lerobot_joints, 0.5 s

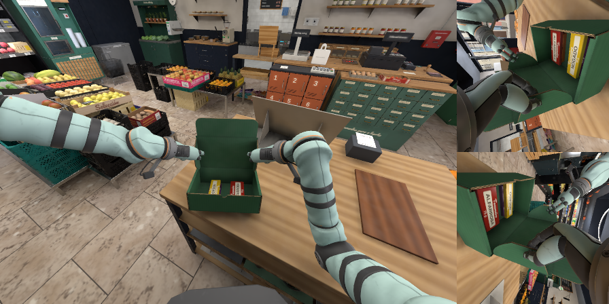R joints 33 14 -3 123 76 -114 -25, 495 -128 1044, 67 -7 -74, 11 99 0, 0, tips 13 32 103, 18 41 104, 3 42 104. L joints 118 60 -125 114 -3 -8 63, 519 87 1043, 67 -7 -74, 10 100 0, 0, tips 13 -34 103, 18 -43 104, 4 -43 104. Torso joints 283. Base. Camera 121 -5 1418, 74 -5 -67, -6 -100 1
{"right_j1.pos": 33.5, "right_j2.pos": 13.9, "right_j3.pos": -2.7, "right_j4.pos": 123.0, "right_j5.pos": 76.1, "right_j6.pos": -114.5, "right_j7.pos": -24.6, "right_grip.pos": 0, "right_thumb_x.pos": 13.3, "right_thumb_y.pos": 32.2, "right_thumb_z.pos": 103.3, "right_index_x.pos": 17.9, "right_index_y.pos": 41.3, "right_index_z.pos": 104.0, "right_middle_x.pos": 2.6, "right_middle_y.pos": 42.0, "right_middle_z.pos": 104.0, "left_j1.pos": 117.9, "left_j2.pos": 59.6, "left_j3.pos": -124.9, "left_j4.pos": 113.9, "left_j5.pos": -3.1, "left_j6.pos": -7.6, "left_j7.pos": 62.6, "left_grip.pos": 0, "left_thumb_x.pos": 12.7, "left_thumb_y.pos": -33.6, "left_thumb_z.pos": 103.1, "left_index_x.pos": 17.8, "left_index_y.pos": -42.8, "left_index_z.pos": 104.1, "left_middle_x.pos": 4.1, "left_middle_y.pos": -43.3, "left_middle_z.pos": 103.9, "t1.pos": 283.1, "forward.pos": 0.0, "left.pos": 0.0, "turn_left.pos": 0.0}

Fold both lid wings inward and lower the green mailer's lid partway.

{"right_j1.pos": 32.2, "right_j2.pos": 14.7, "right_j3.pos": -3.8, "right_j4.pos": 125.8, "right_j5.pos": 78.1, "right_j6.pos": -116.6, "right_j7.pos": -20.8, "right_grip.pos": 0, "right_thumb_x.pos": 18.5, "right_thumb_y.pos": 60.0, "right_thumb_z.pos": 88.3, "right_index_x.pos": 15.7, "right_index_y.pos": 24.3, "right_index_z.pos": 94.0, "right_middle_x.pos": 4.4, "right_middle_y.pos": 32.4, "right_middle_z.pos": 98.0, "left_j1.pos": 119.6, "left_j2.pos": 60.0, "left_j3.pos": -126.6, "left_j4.pos": 117.0, "left_j5.pos": -2.0, "left_j6.pos": -8.5, "left_j7.pos": 62.9, "left_grip.pos": 0, "left_thumb_x.pos": 16.6, "left_thumb_y.pos": -61.4, "left_thumb_z.pos": 87.3, "left_index_x.pos": 15.8, "left_index_y.pos": -24.7, "left_index_z.pos": 93.8, "left_middle_x.pos": 4.3, "left_middle_y.pos": -33.8, "left_middle_z.pos": 97.9, "t1.pos": 282.8, "forward.pos": 0.0, "left.pos": -0.1, "turn_left.pos": 0.0}
